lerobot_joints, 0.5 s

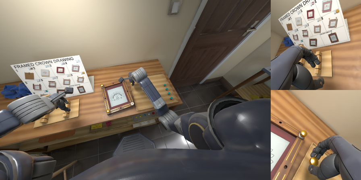R joints 5 23 -27 94 -2 -79 20, 534 -89 889, 1 0 -100, 100 6 1, 19, tips 15 29 124, 24 62 126, 6 64 125, -10 41 57, -22 41 52. L joints 83 95 -102 134 47 -76 91, 372 311 1001, 0 0 -100, -87 -50 0, 35, tips 15 -22 124, 24 -71 125, 7 -72 125, -10 -40 66, -21 -39 60. Torso joints 619. Base. Head -13 57. Camera 101 -14 1466, 53 -12 -84, -22 -97 0
{"right_j1.pos": 4.7, "right_j2.pos": 22.8, "right_j3.pos": -26.8, "right_j4.pos": 93.9, "right_j5.pos": -1.9, "right_j6.pos": -78.7, "right_j7.pos": 19.7, "right_grip.pos": 19, "right_thumb_x.pos": 15.3, "right_thumb_y.pos": 29.4, "right_thumb_z.pos": 124.4, "right_index_x.pos": 24.1, "right_index_y.pos": 62.1, "right_index_z.pos": 125.8, "right_middle_x.pos": 6.4, "right_middle_y.pos": 64.1, "right_middle_z.pos": 125.3, "right_ring_x.pos": -9.7, "right_ring_y.pos": 41.4, "right_ring_z.pos": 57.5, "right_little_x.pos": -21.7, "right_little_y.pos": 41.0, "right_little_z.pos": 52.1, "left_j1.pos": 82.8, "left_j2.pos": 94.9, "left_j3.pos": -101.9, "left_j4.pos": 134.4, "left_j5.pos": 47.1, "left_j6.pos": -75.5, "left_j7.pos": 90.6, "left_grip.pos": 36, "left_thumb_x.pos": 14.6, "left_thumb_y.pos": -21.6, "left_thumb_z.pos": 124.0, "left_index_x.pos": 23.6, "left_index_y.pos": -71.2, "left_index_z.pos": 124.9, "left_middle_x.pos": 6.6, "left_middle_y.pos": -71.5, "left_middle_z.pos": 125.3, "left_ring_x.pos": -9.7, "left_ring_y.pos": -39.8, "left_ring_z.pos": 66.0, "left_little_x.pos": -21.4, "left_little_y.pos": -39.5, "left_little_z.pos": 59.5, "t1.pos": 618.9, "forward.pos": 0.0, "left.pos": 0.0, "turn_left.pos": 0.0, "pan.pos": -13.0, "tilt.pos": 57.3}

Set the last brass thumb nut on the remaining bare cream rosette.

{"right_j1.pos": 9.6, "right_j2.pos": 12.7, "right_j3.pos": -28.1, "right_j4.pos": 106.5, "right_j5.pos": 8.0, "right_j6.pos": -80.3, "right_j7.pos": -1.9, "right_grip.pos": 4, "right_thumb_x.pos": 16.1, "right_thumb_y.pos": 36.0, "right_thumb_z.pos": 122.9, "right_index_x.pos": 23.7, "right_index_y.pos": 58.5, "right_index_z.pos": 124.8, "right_middle_x.pos": 6.3, "right_middle_y.pos": 61.6, "right_middle_z.pos": 124.4, "right_ring_x.pos": -9.8, "right_ring_y.pos": 41.3, "right_ring_z.pos": 58.0, "right_little_x.pos": -21.3, "right_little_y.pos": 40.8, "right_little_z.pos": 52.5, "left_j1.pos": 82.8, "left_j2.pos": 94.8, "left_j3.pos": -102.0, "left_j4.pos": 134.4, "left_j5.pos": 47.1, "left_j6.pos": -75.5, "left_j7.pos": 90.6, "left_grip.pos": 36, "left_thumb_x.pos": 14.7, "left_thumb_y.pos": -21.5, "left_thumb_z.pos": 124.0, "left_index_x.pos": 23.6, "left_index_y.pos": -71.2, "left_index_z.pos": 124.9, "left_middle_x.pos": 6.5, "left_middle_y.pos": -72.1, "left_middle_z.pos": 125.2, "left_ring_x.pos": -9.7, "left_ring_y.pos": -39.8, "left_ring_z.pos": 66.1, "left_little_x.pos": -21.1, "left_little_y.pos": -39.5, "left_little_z.pos": 59.0, "t1.pos": 619.0, "forward.pos": 0.0, "left.pos": 0.0, "turn_left.pos": 0.0, "pan.pos": -12.9, "tilt.pos": 57.2}
